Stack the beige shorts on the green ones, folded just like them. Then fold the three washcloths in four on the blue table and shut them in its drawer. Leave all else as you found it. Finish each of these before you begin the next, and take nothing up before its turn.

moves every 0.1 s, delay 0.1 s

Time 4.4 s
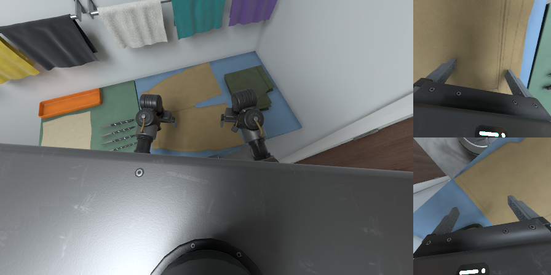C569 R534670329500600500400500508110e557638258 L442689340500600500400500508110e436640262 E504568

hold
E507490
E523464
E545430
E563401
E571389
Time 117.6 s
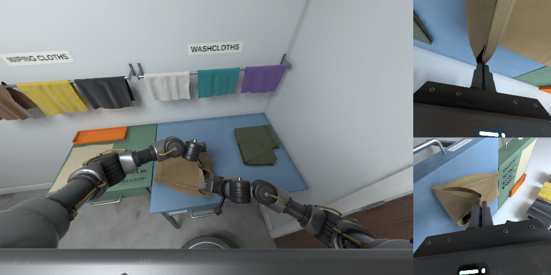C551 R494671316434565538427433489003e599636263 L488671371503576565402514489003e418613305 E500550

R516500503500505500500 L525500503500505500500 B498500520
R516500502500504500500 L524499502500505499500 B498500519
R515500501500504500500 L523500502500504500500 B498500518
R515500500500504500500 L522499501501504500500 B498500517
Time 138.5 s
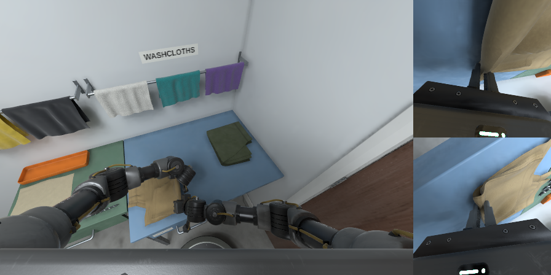C551 R465700306455580539411464472010e565639273 L452700349458577548409469472009e419622297 E500550

R502465509505500494500e499493514 L500465508505500491500e478497497
R503465509505500494500e499493514 L501464509506499490500
R505465511505500494500e499494512 L502465510507499490500
R507465512505499493500e499494511 L504465511508499489500
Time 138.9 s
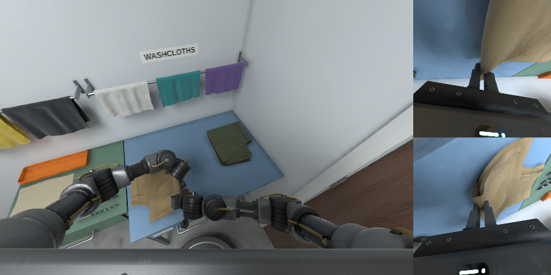C551 R466688310461581544409472471010e565637277 L453687352468578553406482470009e411622295 E500550

R510466513506499493500e500494509 L506466512507499488500
R510468513506498493500e500496507 L507468512507498489500
R508479508504499495500e500498504 L505478508505498492500
hold
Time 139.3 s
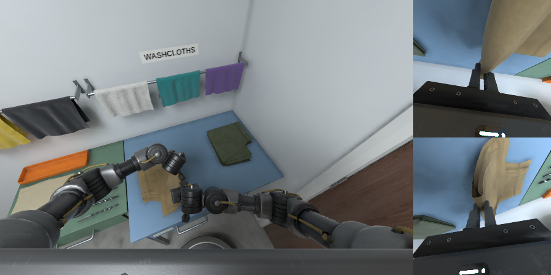C551 R470675314467581549407483467010e565635281 L455675356478577559406498467009e405620294 E500550

hold
hold
hold
hold
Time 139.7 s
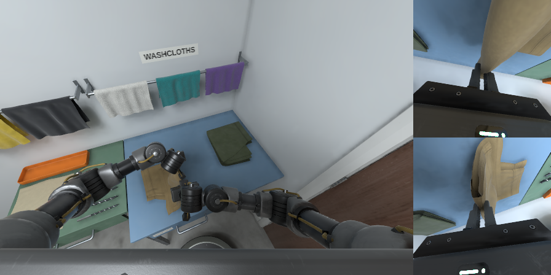C551 R470674315469581550407484467010e564635281 L455674356479577560406500467009e404620293 E500550

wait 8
R505488505502499497500 L504488505502499496500
R510476511504498494500 L507476509504498491500
R513468515505497493500 L510468513505497488500
R514468514505497493500 L510468512505496488500
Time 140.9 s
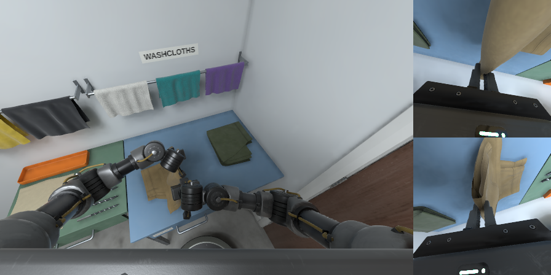C551 R472670317471581551407488466010e564635281 L456670358482577562406506466009e404621293 E500550

R516468514505496493500 L512468513506495489500
R518469515505496493500 L512469513506495490500
R519471516506496493500 L514470513506495490500
R520472516507496493500 L514471513507495491500
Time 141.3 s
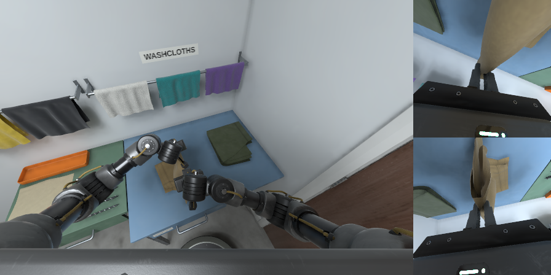C551 R477658322475580554408498460010e564637278 L460659363490575566410522461009e407623291 E500550

R521472516507496493500 L516471514507495491500e504491514
R521472516507496494500 L516472514507496491500e502487516
R522473516507496494500 L517473513507496490500e502487515
R523473517507496494500 L516473513507496491500e501487515
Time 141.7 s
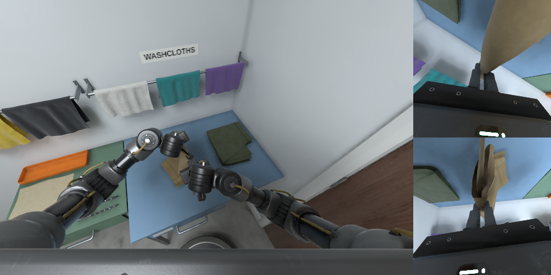C551 R485648328479577559411509456010e565637278 L466648368494570571416535458009e409622294 E500550

R523474517507496493500 L517473514507496491500
R522475516507496493500 L516474513506496491500
R519479513506497494500 L514479511506496492500
R515484510504498496500 L511484508504497494500e497491509
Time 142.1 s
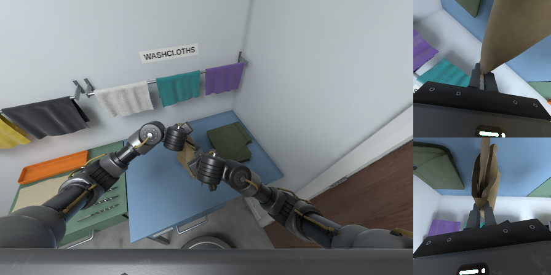C551 R493639335482574565415521452010e567636279 L472638373498564577424549457009e411617300 E500550

R508490505e500501499 L506490505503499497500e496493505
hold
R500499499
hold
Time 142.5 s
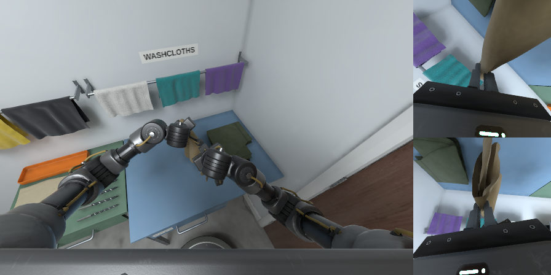C551 R497634337483572567417526451009e568636279 L475634375500561579428554457009e410615302 E500550

hold
hold
hold
hold
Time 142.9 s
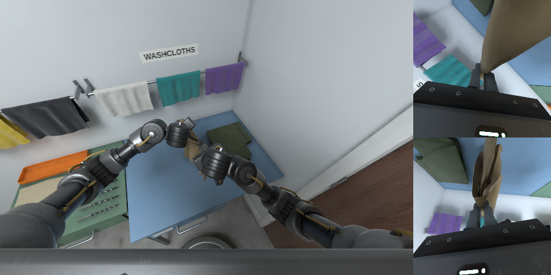C551 R497634337483572567417526451009e568636279 L475634375500561579427554458009e410615302 E500550

hold
hold
hold
hold
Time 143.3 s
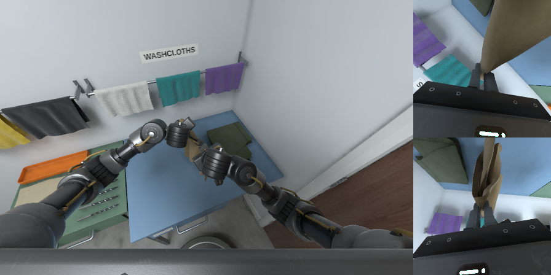C551 R497634337483572567417526451009e568636279 L475634375500561579427554458009e410615302 E500550

hold
hold
hold
hold
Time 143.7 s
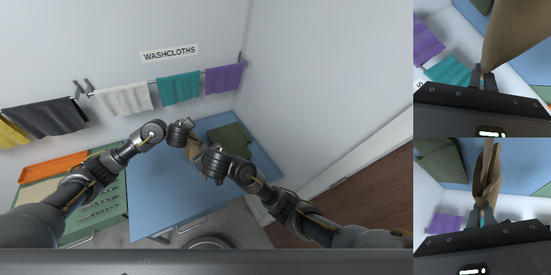C551 R497634337483572567417526451009e568636279 L475634375500561579427554458009e410615302 E500550

hold
hold
hold
hold
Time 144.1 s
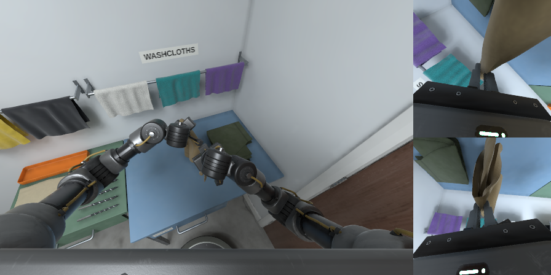C551 R497634337483572567417526451009e568636279 L475634375500561579427554458009e410615302 E500550

hold
hold
hold
hold
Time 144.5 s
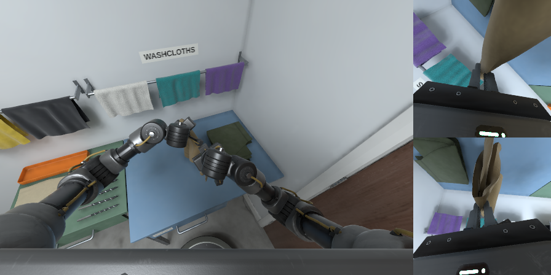C551 R497634337483572567417526451009e568636279 L475634375500561579427554458009e410615302 E500550

hold
hold
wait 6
R503492503502499501500 L502492503502499499500
R505485506503499501500 L505485507503499499500
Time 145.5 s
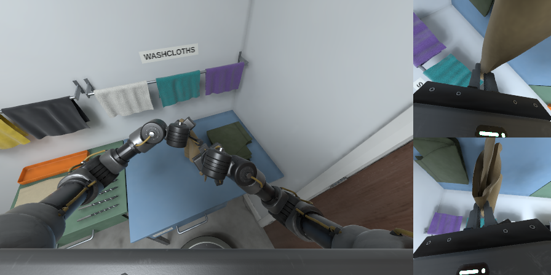C551 R497634337483572567417526451009e568636279 L475634375500561579427554458009e410615302 E500550

R507480509503499502500 L507479510503498499500
R506481508503499502500 L507480509503498499500
R505487506 L504486506
R502493502
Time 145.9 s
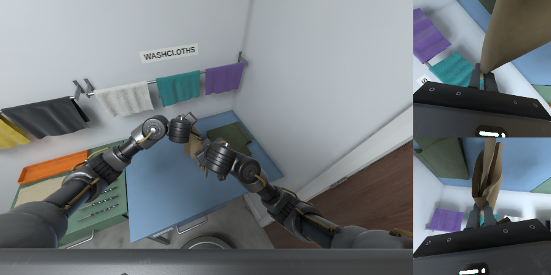C551 R499629340481570569417526451009e567636278 L477628378499559581429556458009e414614304 E500550

hold
hold
hold
hold
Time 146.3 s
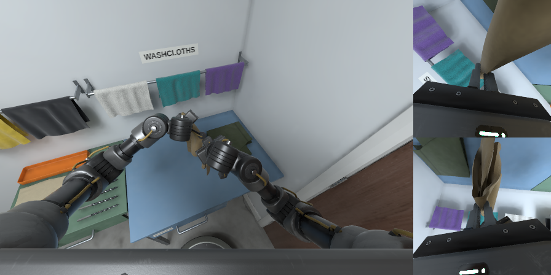C551 R500627341480569570417526451009e567636279 L477627379499558581430557458009e414613304 E500550

B503500495
B511500482
R501500500 L501500501 B522499463
R503501503 B532498446
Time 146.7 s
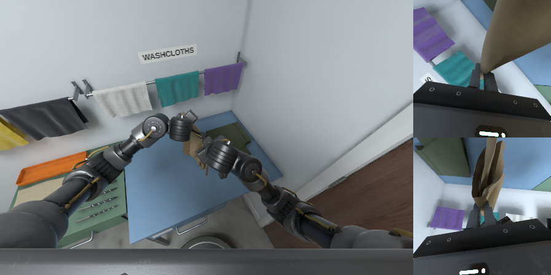C551 R500627341480568570417526451009e567636280 L477626379499558582430557458009e414613306 E500550

L504503506 B537498436
B538498436
L502499500 B535498442
B528499454
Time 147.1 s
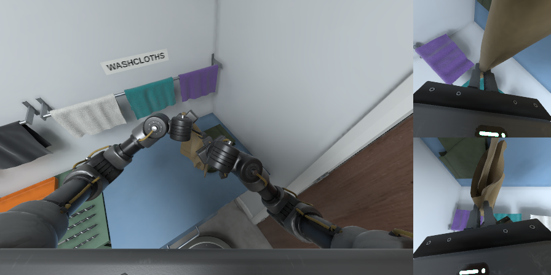C551 R500627341480569570417526451009e566636277 L478628378499559581429557458009e414613303 E500550

B516499473
hold
R497497496501500500500 L496497496
hold
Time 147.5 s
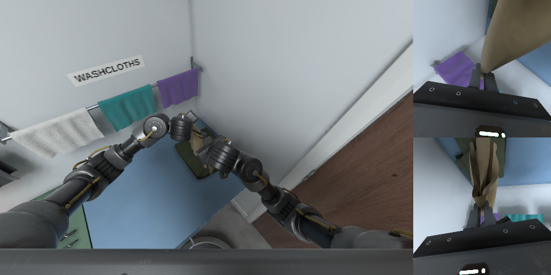C551 R500627341480569570417526451009e566636277 L478627378499559581429557458009e414613303 E500550

hold
hold
hold
R501500499
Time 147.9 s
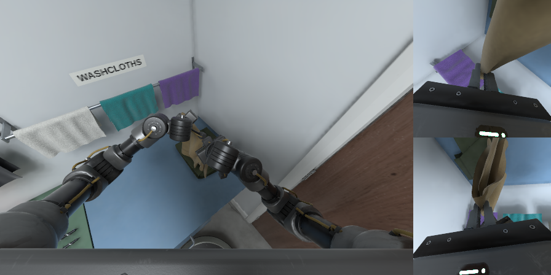C551 R500627341480568570417526451009e567636279 L477627379499558581430557458009e414613304 E500550

hold
hold
hold
hold
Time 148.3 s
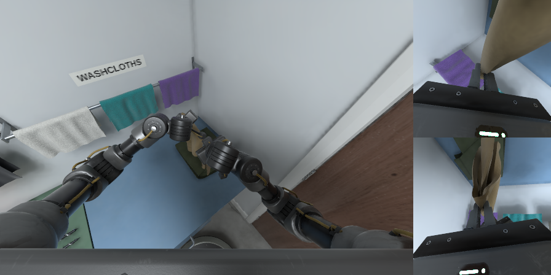C551 R500627341480568570417526451009e567636279 L477627379499558581430557458009e414613305 E500550

hold
hold
L500499499
hold
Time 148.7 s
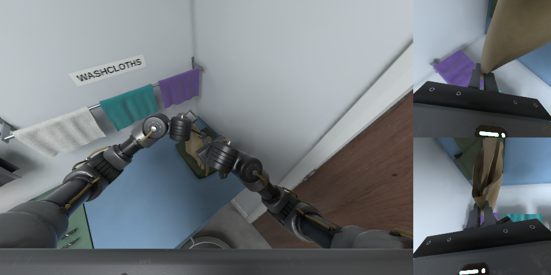C551 R500627341480569570417526451009e567636278 L477627379499558581429557458009e414613304 E500550

hold
R500500500
hold
hold
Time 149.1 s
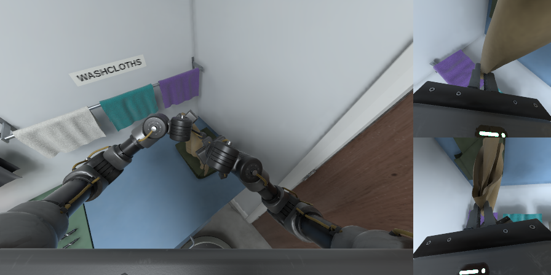C551 R500627341480569570417526451009e567636278 L477627379499558581430557458009e414613304 E500550

hold
hold
hold
hold
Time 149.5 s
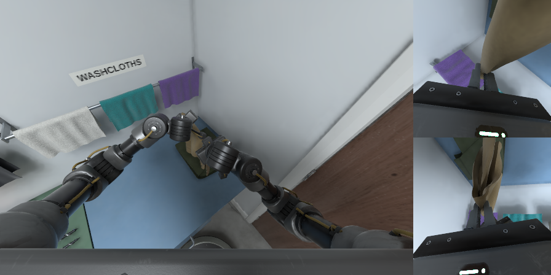C551 R500627341480568570417526451009e567636279 L477627379499558581430557458009e414613304 E500550

hold
hold
hold
hold
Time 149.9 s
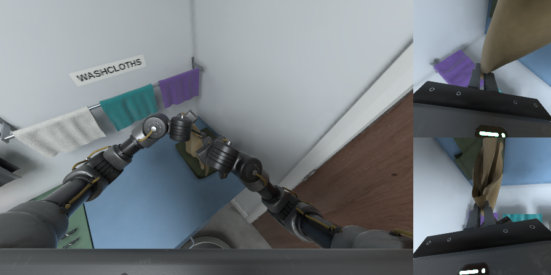C551 R500627341480568570417526451009e567636279 L477627379499558581430557458009e414613304 E500550

hold
hold
hold
hold
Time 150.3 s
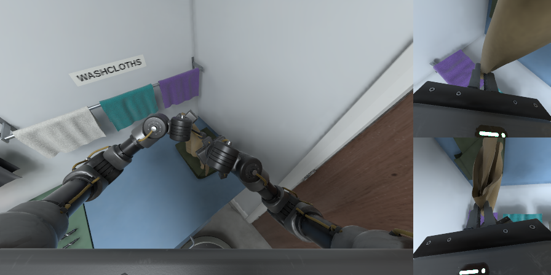C551 R500627341480568570417526451009e567636279 L477627379499558581430557458009e414613304 E500550

hold
hold
hold
hold
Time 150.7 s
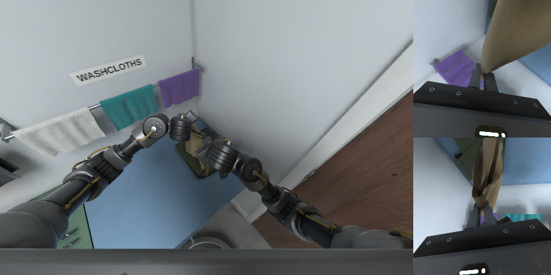C551 R500627341480568570417526451009e567636279 L477627379499558581430557458009e414613304 E500550

hold
hold
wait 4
R503499504500500499500 L502499504500500499500
R506499509501499498500 L504499509500500498500
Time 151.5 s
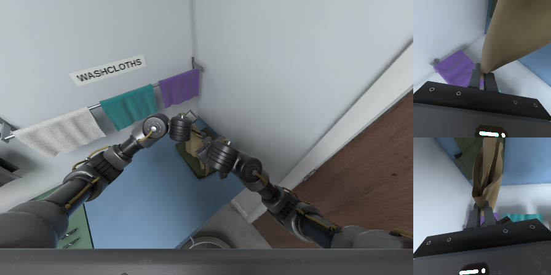C551 R500627341480568570417526451009e567636279 L477627379499558581430557458009e414613304 E500550

R510500516501499497500 L508499516499500497500
R513500521502499496500 L510500520499501496500
R515500524502499496500 L512500523499501495500
R516499524502498496500 L512500523500501495500
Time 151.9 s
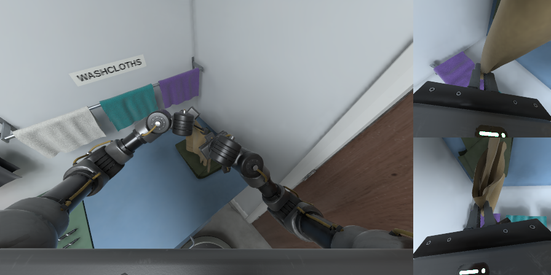C551 R503627348482568571419530450009e567636279 L481627385502559580432559457009e415610307 E500550

R516500523501498496500 L512499522500501495500
R515499523502499495500 L512499522500501495500e505483513
R516500523502499495500 L513499522499501494500e507484512
R517500524502499495500 L513500522499501494500e509486510
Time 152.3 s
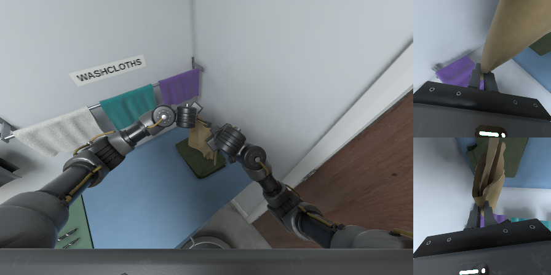C551 R509627357485568572422536449009e567636280 L485627393506560580435563458009e417603312 E500550

R518500523501499496500 L514500522499502495500
R517499523502499496500 L514500522500502495500
R517499522502499496500 L514500521500502495500
R518500522502499496500 L515500520500502494500
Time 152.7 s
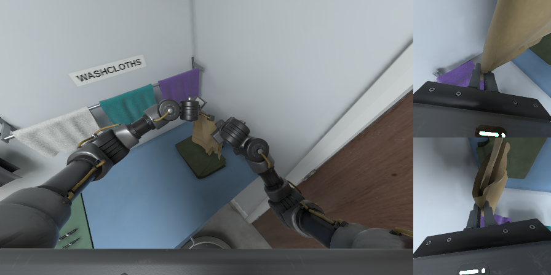C551 R515628366487568572425541448009e568634282 L491628402512560579439567458009e421599316 E500550

R519501522501499496500 L515500521499502495500
R518501521501499496500 L516501520499502495500
R518501521502499495500 L516501521499502495500
R519501521502499495500 L516501520499503494500
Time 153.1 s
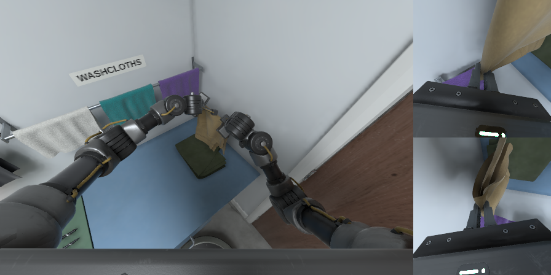C551 R522628374489567573428545448009e569633284 L497628410518561578442570458009e427596318 E500550

R519502521502499496500 L516502520499503494500
R520502521502500496500 L516502520499503494500e520488505
R520502521502500496500 L516502520500503494500e523486506
R520502520501500496500 L516501519499503494500e525485505
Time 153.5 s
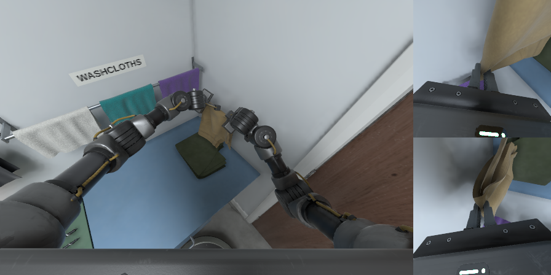C551 R529629382493566575431551449009e574630287 L503629417525560576446574459009e436592320 E500550

R516502516501499497500 L514502516499503496500
R512501511 L510501512499502497500
R508500505501500498500 L505501506500502498500
R504499501
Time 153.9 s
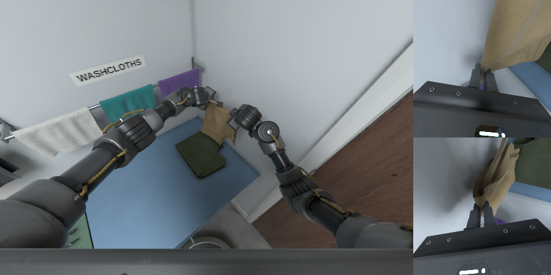C551 R534630388494565575433554448009e577628290 L508630423531560574449576460009e445587321 E500550

hold
hold
hold
hold
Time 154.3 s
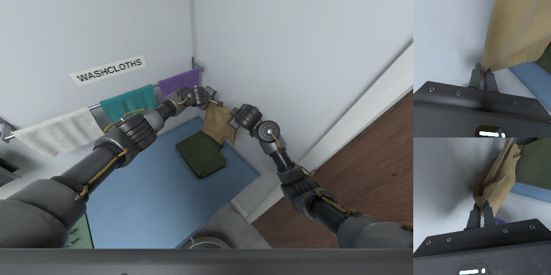C551 R535630389495565576434555449009e579627291 L508630423532559574449576461009e446587322 E500550

hold
hold
hold
hold
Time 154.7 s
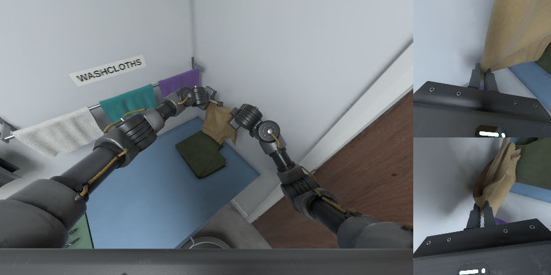C551 R535630389495565576434555449009e579627291 L508630423532559574449576461009e446587321 E500550

hold
hold
hold
hold
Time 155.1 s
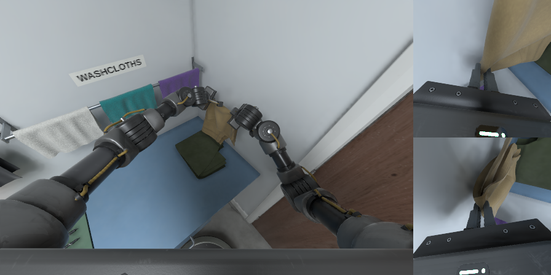C551 R535630389495565576434555449009e579627291 L508630423532559574449576461009e446587321 E500550

hold
R500498499 L498497500500499500500
R500495499 L498495501
R500492500501500500500 L499492501501499500500
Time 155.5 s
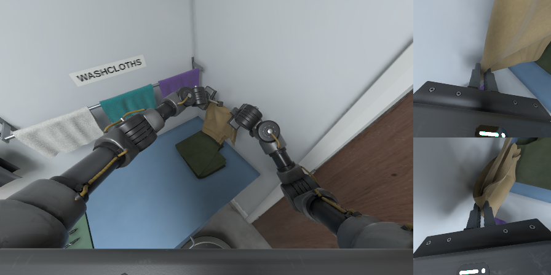C551 R535630389495565576434555449009e579627291 L508630423532559574449576460009e446587321 E500550

R501489500 L499490501
R502488500501500500500 L499489501501499499500
R501488499501499500500 L500488501501499499500
R501491499 L499490501
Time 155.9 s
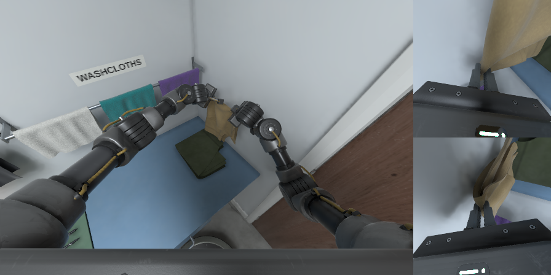C551 R535626389495564576434555449009e577627291 L509626424532559575450577461009e445586322 E500550

R500492499 L499492501501499500500
hold
L499498500
hold
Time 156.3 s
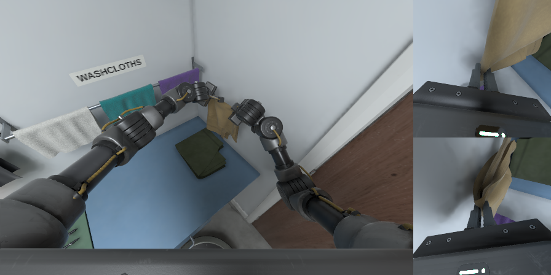C551 R535624389494564577434555449007e575627292 L509624424531558575450577461009e445585322 E500550

hold
hold
hold
hold
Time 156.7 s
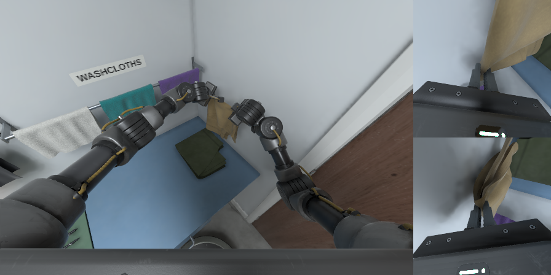C551 R535624389494564577434555449007e575627292 L509624424531558575450577461009e445585322 E500550

hold
hold
hold
hold
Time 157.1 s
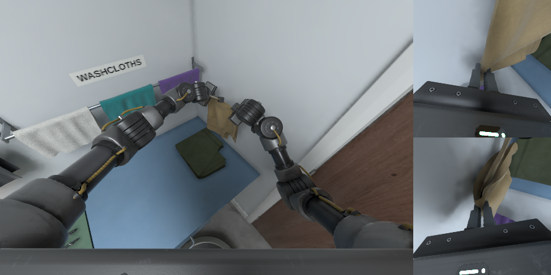C551 R535624389494564577434555449007e575627292 L509624424531558575450577461009e445585322 E500550

hold
hold
hold
hold
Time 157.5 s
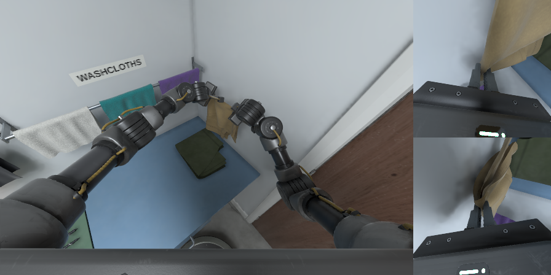C551 R535624389494564577434555449007e575627292 L509624424531558575450577461009e445585322 E500550

hold
hold
hold
hold
